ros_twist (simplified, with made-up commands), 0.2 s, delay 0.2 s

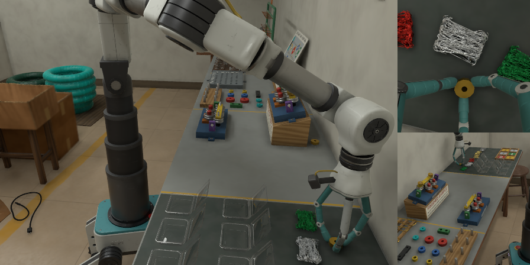R 497 -662 14, 0 0 -100, 50 86 0, 23, tips 0 -17 198, 16 9 200, -16 9 199. Base. Camera 102 -1157 544, 15 89 -42, 99 -16 0

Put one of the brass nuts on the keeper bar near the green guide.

twist: {linear: {x: -0.012, y: 0.061, z: 0.077}, angular: {x: 0.01, y: 0.01, z: 0.13}}
gripper: {position: 0.008}
thumb: {thumb_x: 0.000, thumb_y: 0.000, thumb_z: 0.000}
index: {index_x: -0.005, index_y: 0.000, index_z: 0.000}
middle: {middle_x: 0.005, middle_y: 0.000, middle_z: 0.000}
cmd_vel: {linear: {x: 0.000, y: 0.000}, angular: {z: 0.00}}
